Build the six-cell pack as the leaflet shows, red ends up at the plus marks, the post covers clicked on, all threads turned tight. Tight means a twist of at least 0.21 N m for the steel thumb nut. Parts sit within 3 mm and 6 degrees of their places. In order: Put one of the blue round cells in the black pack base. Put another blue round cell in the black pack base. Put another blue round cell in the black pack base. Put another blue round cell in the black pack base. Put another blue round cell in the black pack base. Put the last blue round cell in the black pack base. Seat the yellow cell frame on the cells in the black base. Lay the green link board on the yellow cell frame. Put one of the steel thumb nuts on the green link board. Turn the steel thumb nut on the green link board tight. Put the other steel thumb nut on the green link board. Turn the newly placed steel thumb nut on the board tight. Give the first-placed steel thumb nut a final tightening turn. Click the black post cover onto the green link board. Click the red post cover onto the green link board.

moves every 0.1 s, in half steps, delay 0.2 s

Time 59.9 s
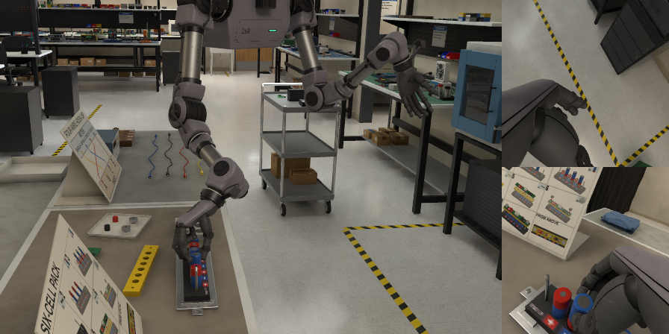C517 R471646547512593464408496461020t514529624i522564625m505564624r488543555l472540551e455577644 L648570683553559439487434426096t515512623i526395624m505394625r484394622l460398603e564575725

R500512500
R500512500
R500510500
R500508500
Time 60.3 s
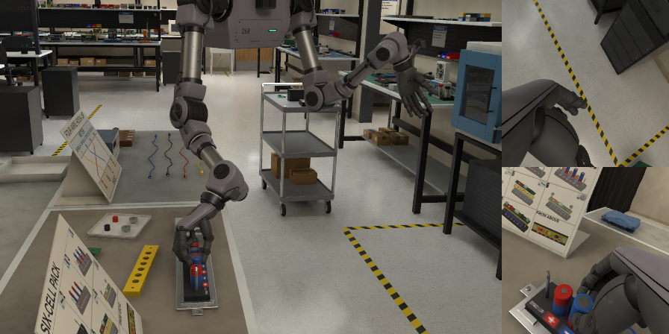C517 R471648547512593464408496461020t514529624i522564625m505564624r488543555l472540551e456577644 L648570683553559439487434426096t515512623i526395624m505394625r484394622l460398603e564575725

hold
hold
hold
hold
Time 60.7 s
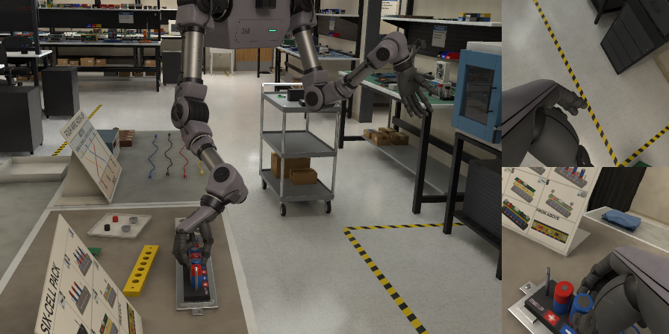C517 R471649547512593464408496461020t514529624i522564625m505564624r488543555l472540551e457577644 L648570683553559439487434426096t515512623i526395624m505394625r484394622l460398603e564575725

R500500500t501507498i500496499m500497499
Rt500502500i500499500m500499500
R500498500t500499500i500501500m500501500
R500496500
R500486500t500499500i500501500m500501500
R497474500i500501500m500501500
R481462509503506500500t500497500i500503500m500503500
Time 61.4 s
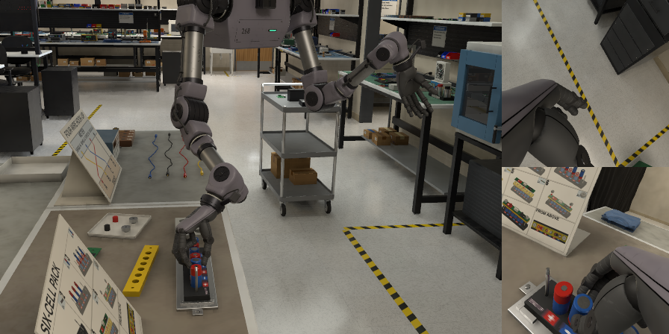C517 R471649547512593464408496461023t514528624i522566625m505565625r488543555l472540551e457577644 L648570683553559439487434426096t515512623i526395624m505394625r484394622l460398603e564575725

R462456522506512502500t500493500i501507500m500507500r500499503l500499502
R436470538510520503500t500490500i501510500m500510500r500499505l501498505
R416490548512528501500t501488500i501512500m500512500r500499506l501498506
R406500553513530499500r500499506l500499505
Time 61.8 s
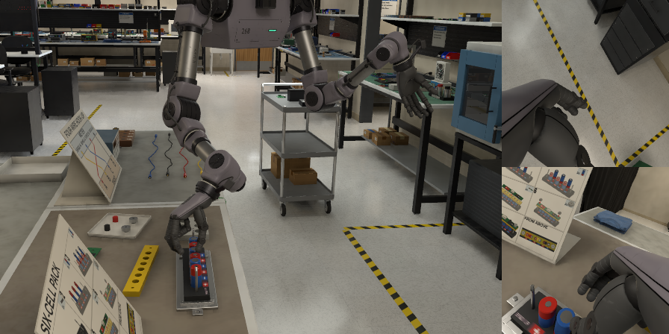C517 R465640550509594466406497467032t514523624i523571625m505570625r488542557l472539552e451577646 L648570683553559439487434426096t515512623i526395624m505394625r484394622l460398603e564575725

R403502553514530500500m500505500r500499505l500500504
R406508553514532500500r500499504
R415520547513530499500
R442548533510520500500
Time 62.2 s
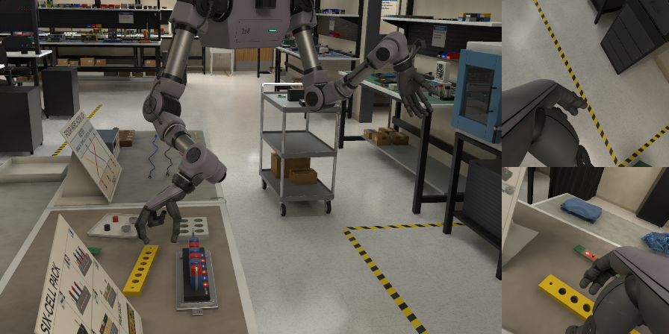C517 R444640562502596474401499489052t515513624i524580625m505581625r489541564l473538559e436575649 L648570683553559439487434426096t515512623i526395624m505394625r484394622l460398603e564575725

R471568516
R493562507503504500500
R496538502500502500500
R500518500
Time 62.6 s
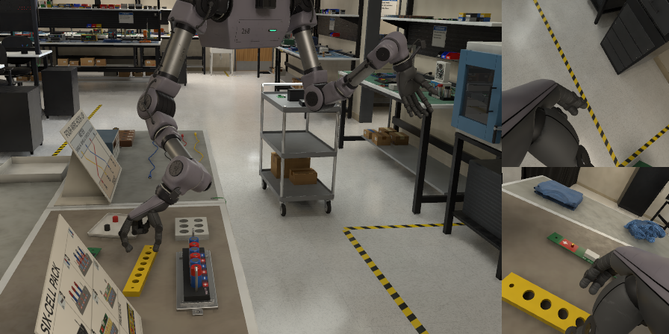C517 R434652568500598479400500501053t515513624i524581625m505581625r489540566l473538559e431573649 L649570683553559439487434426096t515512623i526395624m505394625r484394622l460398603e564575725

hold
R500500500
hold
hold
hold
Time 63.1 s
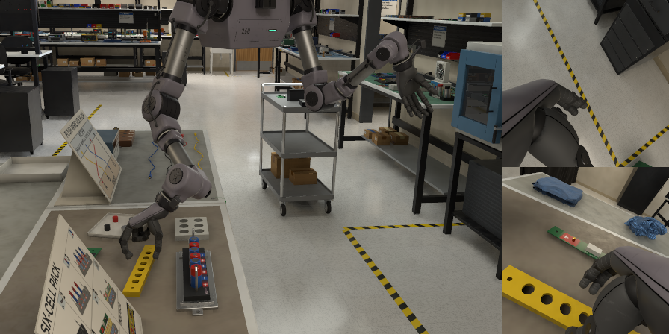C517 R433655568500598479400500501053t515513624i524581625m505581625r489540566l473538559e435574649 L648570683553559439487434426096t515512623i526395624m505394625r484394622l460398603e564575725

R500508500
R500518500
R500528500
R501534498
R500530500
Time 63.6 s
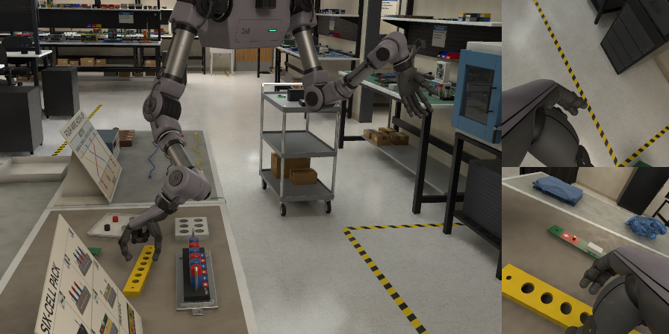C517 R433657568500598479400500501053t515513624i524581625m505581625r489540566l473538559e436575648 L648570683553559439487434426096t515512623i526395624m505394625r484394622l460398603e564575725

R500518500
hold
hold
hold
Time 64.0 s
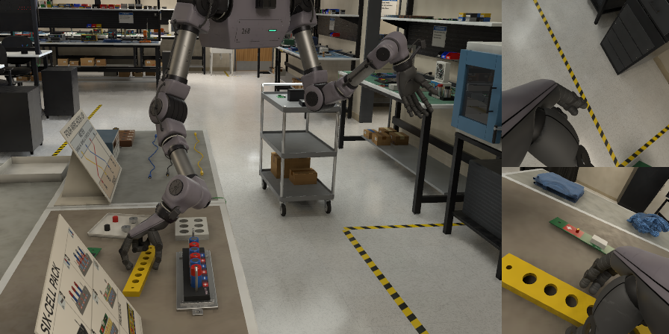C517 R433663568500598479400500501053t515513624i524581625m505581625r489540566l473538559e441576647 L648570683553559439487434426096t515512623i526395624m505394625r484394622l460398603e564575725

hold
Rt500504500i500496500m500497500
R500498500t500508500i499493500m500494500
R500496500t500510500i499490500m500491500
Rt500511500i499490500m500489500
Rt500500501i500499500m500499500
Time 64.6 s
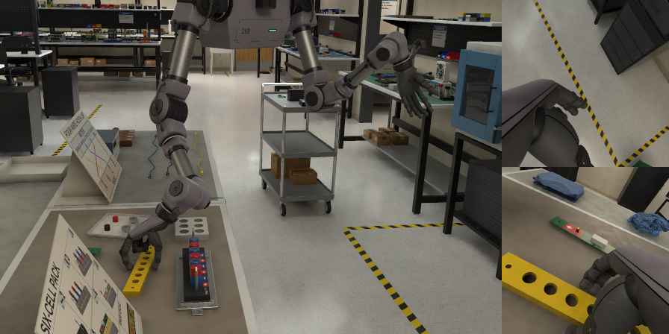C517 R433663568500598479400500501047t515516624i523577625m505578625r489540566l473538559e441576647 L648570683553559439487434426096t515512623i526395624m505394625r484394622l460398603e564575725

Rt501505499i500499499m500500499r500500499l500500499
Rt501512497i500497499m500498498r500500497l500500497
Rt501516496i500494499m500494498
Rt501513497r500500497
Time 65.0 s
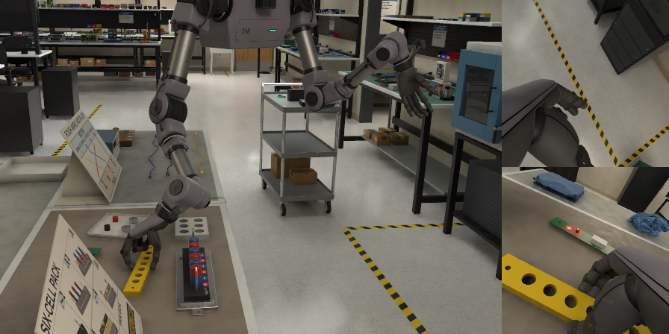C517 R433663568500598479400500501037t515521624i523573625m505573625r489540565l473538559e440576647 L648570683553559439487434426096t515512623i526395624m505394625r484394622l460398603e564575725

Rt501515497i499490498m500491498r500500497l500500498
Rl500500498
R500498500r500500497l500500498
R500492500i499491499l500501498
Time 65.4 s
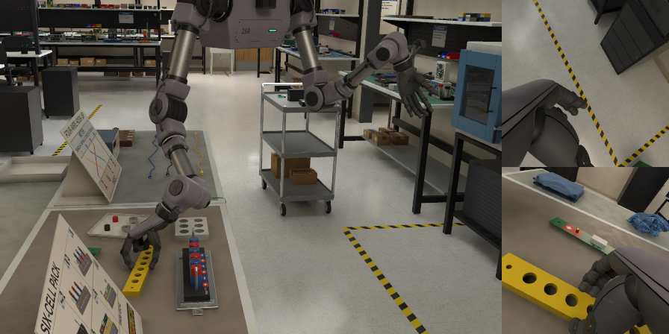C517 R433663568500598479400500501035t515523624i523573625m505573624r489540561l473538556e441576647 L648570683553559439487434426096t515512623i526395624m505394625r484394622l460398603e564575725

R500478500r500501497l500501498
R500454500
R505432496r500501498l500501498
R523420492500496500500
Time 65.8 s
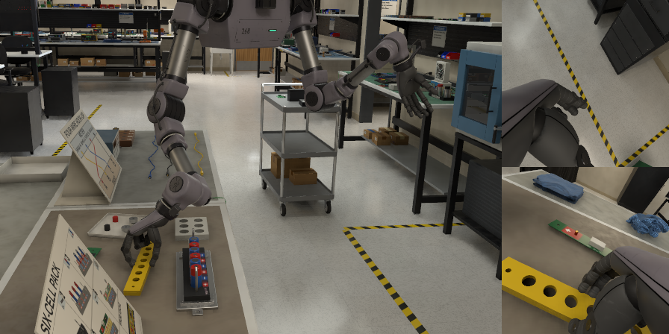C517 R433659569500598479400500501035t515522624i523572625m505572625r488541558l473539553e439575648 L648570683553559439487434426096t515512623i526395624m505394625r484394622l460398603e564575725

R545422485500494500500
R571440480500492500500r500501499l500501499
R589462475502490501500
R595476474502488501500
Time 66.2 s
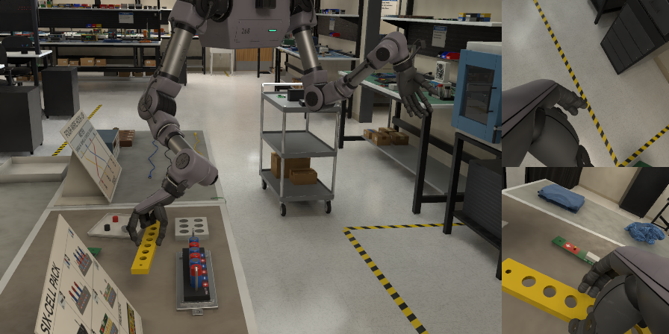C517 R440643566500598478400500498035t515522624i523572625m505572625r488542557l472540551e432574649 L648570683553559439487434426096t515512623i526395624m505394625r484394622l460398603e564575725

R593478473500488500500
R586480476500490500500
R574484479500490500500
R547498487
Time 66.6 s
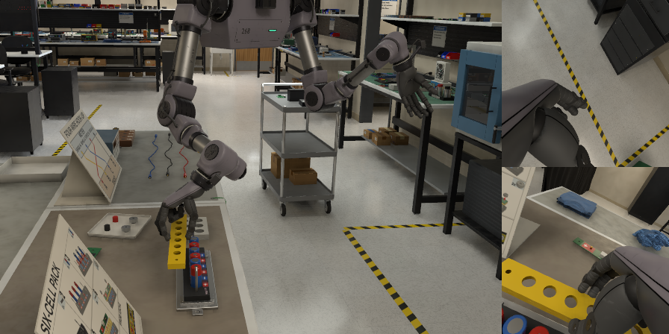C517 R460638561502598479401500490035t515522624i523572625m505572625r488543556l472540551e447577646 L648570683553559439487434426096t515512623i526395624m505394625r484394622l460398603e564575725

R518512496498498499500
R503512500
hold
hold
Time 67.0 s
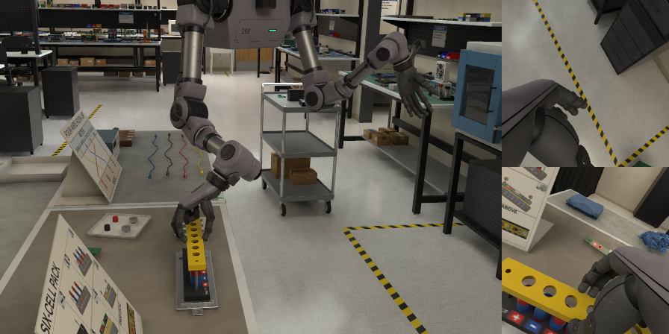C517 R469638559502598479401500486035t515522624i523572625m505572625r488543556l472540551e456577644 L648570683553559439487434426096t515512623i526395624m505394625r484394622l460398603e564575725

hold
hold
hold
R499500502496500502500
R499502502492502501500
